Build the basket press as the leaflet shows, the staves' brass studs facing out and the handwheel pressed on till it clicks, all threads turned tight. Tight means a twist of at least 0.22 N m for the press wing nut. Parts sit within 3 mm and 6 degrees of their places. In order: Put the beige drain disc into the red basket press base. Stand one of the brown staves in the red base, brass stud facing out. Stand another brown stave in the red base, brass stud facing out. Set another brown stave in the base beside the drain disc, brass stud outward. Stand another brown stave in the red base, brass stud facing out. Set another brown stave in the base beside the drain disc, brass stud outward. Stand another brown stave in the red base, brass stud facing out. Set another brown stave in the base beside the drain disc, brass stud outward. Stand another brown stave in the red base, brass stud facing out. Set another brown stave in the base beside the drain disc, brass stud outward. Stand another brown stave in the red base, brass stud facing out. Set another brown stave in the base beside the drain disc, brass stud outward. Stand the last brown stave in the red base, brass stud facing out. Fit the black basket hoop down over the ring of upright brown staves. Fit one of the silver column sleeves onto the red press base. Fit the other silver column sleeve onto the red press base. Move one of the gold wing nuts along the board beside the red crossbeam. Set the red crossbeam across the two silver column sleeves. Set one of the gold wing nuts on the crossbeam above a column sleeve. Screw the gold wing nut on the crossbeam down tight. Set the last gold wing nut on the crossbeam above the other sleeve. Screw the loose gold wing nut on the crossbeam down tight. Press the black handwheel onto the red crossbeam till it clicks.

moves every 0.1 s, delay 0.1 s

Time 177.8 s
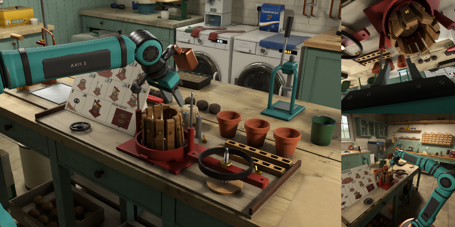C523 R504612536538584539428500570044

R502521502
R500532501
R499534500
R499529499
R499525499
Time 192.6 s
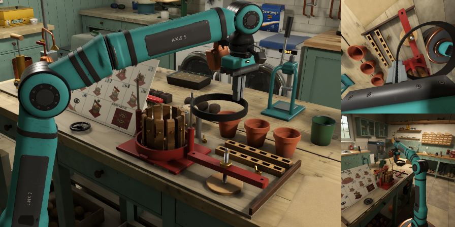C523 R546599514500600500423500436004

R452450554
R447462558
R444473561
R443488563
R443504563
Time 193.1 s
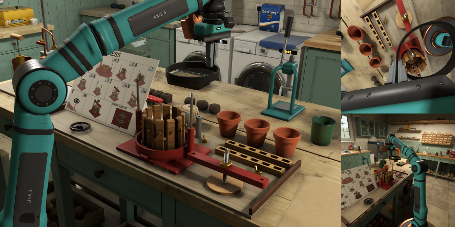C523 R527582536501600500423500436004

R448525558
R454545550
R466562536501500501500
R477574523
R488574511
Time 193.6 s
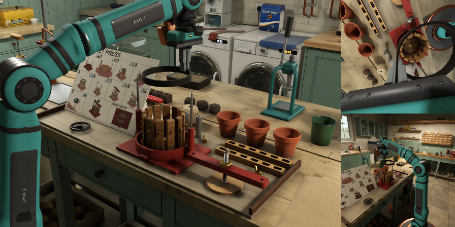C523 R509595557501600500423501436004

R494568504
R497551501
R498535499
R499519499
hold
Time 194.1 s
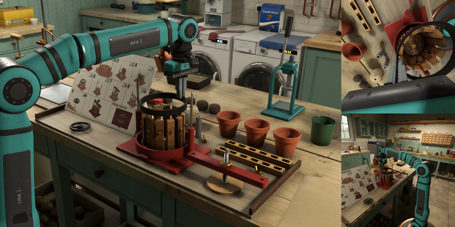C523 R507618559500600501423501436004

hold
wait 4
R499498498499500501500
hold
R500498498
hold
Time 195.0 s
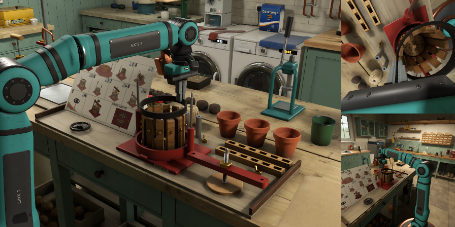C523 R507620558500600500423500436004

hold
R499498499
hold
R499499499499500501500
R498501499498500501500
R498503499498500502500
R498505499
R499505499
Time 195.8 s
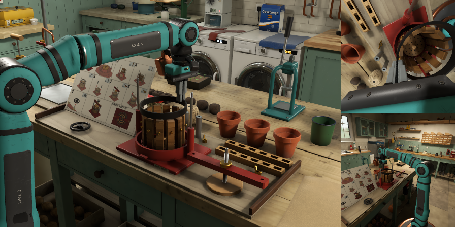C523 R507621558499600499423499436004

R499506499
R499505499
R499505499
R499505499
R499506499
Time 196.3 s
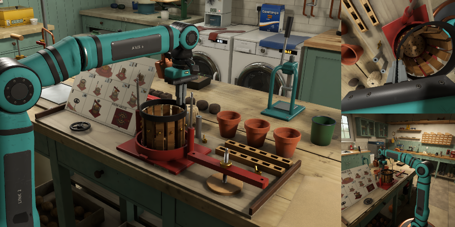C523 R507623558498600499423498436004

hold
R499502499
hold
hold
hold
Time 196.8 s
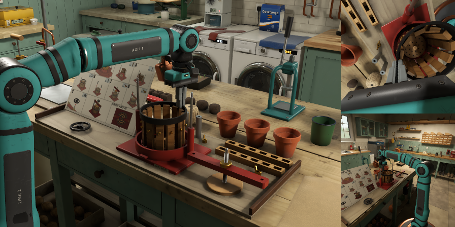C523 R507626558498600499423498436004

R499499499500500500522
hold
hold
R500499499
hold
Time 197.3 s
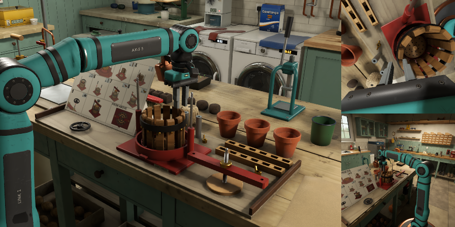C523 R507626558498600499423498436026

hold
R500490499
R501482501
R508479507
R516484515500500500517
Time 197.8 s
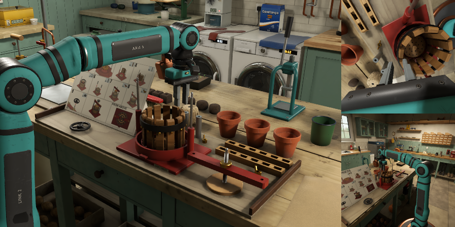C523 R508623558498600499423498436026

R528490525500499499500
R535495531
R535499531501498499500
R530503526
R522514519
